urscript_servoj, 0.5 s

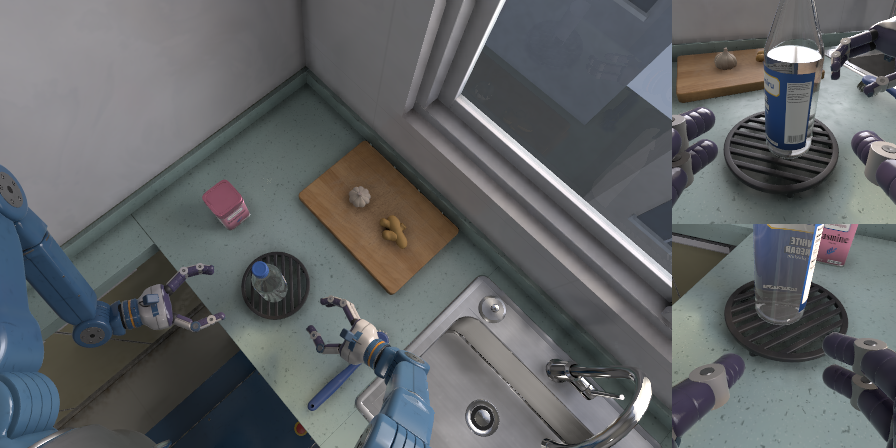R joints 96 -14 76 83 -65 -79, 488 83 888, -20 87 -45, 95 28 14, 50, tips 0 -34 146, 12 33 146, -12 33 146. L joints 90 71 127 -87 77 50, 344 277 933, 89 -40 -24, -42 -91 -2, 88, tips 0 53 146, 12 -52 147, -12 -52 147. Torso joints 831. Camera 435 -8 1871, 22 22 -95, 74 -67 1
servoj([1.6703, -0.2479, 1.3308, 1.4446, -1.1355, -1.3723]) # right
rq_move(154) # right
set_thumb([0.000, -0.034, 0.146]) # right
set_index([0.012, 0.033, 0.146]) # right
set_middle([-0.012, 0.033, 0.146]) # right
servoj([1.5633, 1.2389, 2.2230, -1.5098, 1.3454, 0.8741]) # left
rq_move(77) # left
set_thumb([0.000, 0.053, 0.146]) # left
set_index([0.012, -0.052, 0.147]) # left
set_middle([-0.012, -0.052, 0.147]) # left
set_torso([0.831])

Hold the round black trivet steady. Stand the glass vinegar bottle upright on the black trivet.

halt
